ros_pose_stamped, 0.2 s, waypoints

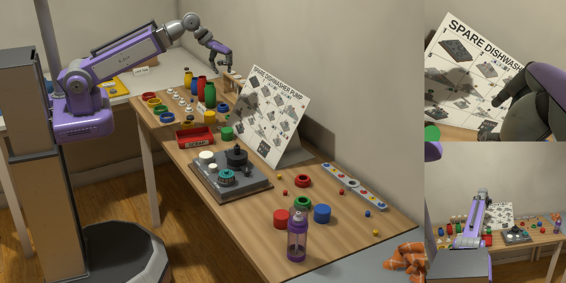R 607 -112 1149, -2 -14 -99, 97 -22 1, 16, tips 15 23 122, 15 72 123, 7 36 87, -8 31 78, -18 32 70. Base. Camera 109 -1833 1856, 21 84 -50, 96 -27 -5
pose: {position: {x: 0.6067, y: -0.1121, z: 1.1490}, orientation: {x: 0.781, y: 0.621, z: -0.052, w: 0.046}}
gripper: {position: 0.0162}
thumb: {thumb_x: 0.0147, thumb_y: 0.0231, thumb_z: 0.1216}
index: {index_x: 0.0149, index_y: 0.0725, index_z: 0.1230}
middle: {middle_x: 0.0066, middle_y: 0.0361, middle_z: 0.0869}
ring: {ring_x: -0.0085, ring_y: 0.0310, ring_z: 0.0779}
little: {little_x: -0.0185, little_y: 0.0324, little_z: 0.0702}
base: {forward: 0.0000, left: 0.0000, turn_left: 0.000}

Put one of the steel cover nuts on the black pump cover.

pose: {position: {x: 0.6177, y: -0.0439, z: 1.1512}, orientation: {x: 0.801, y: 0.593, z: -0.063, w: 0.048}}
thumb: {thumb_x: 0.0147, thumb_y: 0.0229, thumb_z: 0.1216}
index: {index_x: 0.0145, index_y: 0.0720, index_z: 0.1229}
middle: {middle_x: 0.0064, middle_y: 0.0359, middle_z: 0.0865}
ring: {ring_x: -0.0085, ring_y: 0.0305, ring_z: 0.0771}
little: {little_x: -0.0180, little_y: 0.0319, little_z: 0.0703}
base: {forward: 0.0001, left: 0.0003, turn_left: 0.000}
